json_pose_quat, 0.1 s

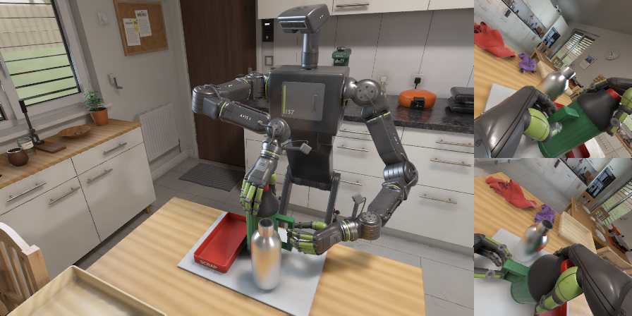R 499 8 200, -1 -1 -100, 98 -18 -1, 96, tips 15 -10 124, 21 103 125, 4 104 125, -13 100 122, -28 99 105. L 502 104 130, -5 -99 -14, -100 5 0, 16, tips 15 -30 125, 20 -60 125, 4 -61 125, -13 -61 121, -27 -57 109. Base. Camera 1141 280 703, -78 -43 -45, -46 88 -5
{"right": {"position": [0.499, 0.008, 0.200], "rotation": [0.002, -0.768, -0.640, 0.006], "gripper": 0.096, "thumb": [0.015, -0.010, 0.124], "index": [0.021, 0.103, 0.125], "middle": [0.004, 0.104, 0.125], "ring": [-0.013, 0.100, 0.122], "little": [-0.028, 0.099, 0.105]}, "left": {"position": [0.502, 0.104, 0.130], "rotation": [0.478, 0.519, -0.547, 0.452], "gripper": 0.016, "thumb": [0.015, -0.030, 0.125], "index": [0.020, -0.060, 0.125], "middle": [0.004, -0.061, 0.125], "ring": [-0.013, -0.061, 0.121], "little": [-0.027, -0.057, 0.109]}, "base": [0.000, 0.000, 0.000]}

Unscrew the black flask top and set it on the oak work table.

{"right": {"position": [0.497, 0.008, 0.199], "rotation": [0.001, -0.612, -0.791, 0.007], "gripper": 0.083, "thumb": [0.014, 0.029, 0.127], "index": [0.020, 0.081, 0.129], "middle": [0.005, 0.094, 0.126], "ring": [-0.012, 0.099, 0.123], "little": [-0.028, 0.098, 0.105]}, "left": {"position": [0.503, 0.104, 0.129], "rotation": [0.478, 0.519, -0.547, 0.451], "gripper": 0.002, "thumb": [0.018, -0.064, 0.110], "index": [0.020, -0.040, 0.117], "middle": [0.004, -0.055, 0.123], "ring": [-0.013, -0.058, 0.121]}}
